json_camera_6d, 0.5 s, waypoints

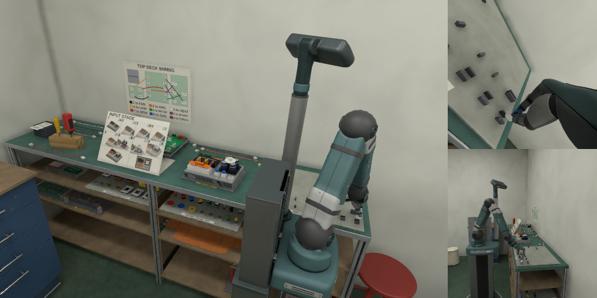R 601 281 1263, 32 87 38, 38 -48 79, 0, tips 15 38 125, 17 54 126, 7 43 66. Base. Camera 867, 4 -89 -45
{"arm": {"position": [0.601, 0.281, 1.263], "rotation": [-0.870, 0.106, 0.481, 0.378, -0.483, 0.790], "gripper": 0.000, "thumb": [0.015, 0.038, 0.125], "index": [0.017, 0.054, 0.126], "middle": [0.007, 0.043, 0.066]}, "base": [0.000, 0.000, 0.000]}

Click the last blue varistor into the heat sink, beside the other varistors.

{"arm": {"position": [0.638, 0.205, 1.248], "rotation": [-0.861, 0.082, 0.501, 0.406, -0.482, 0.777], "gripper": 0.000, "thumb": [0.016, 0.047, 0.122], "index": [0.018, 0.044, 0.123], "middle": [0.007, 0.044, 0.063]}, "base": [0.000, 0.000, 0.000]}
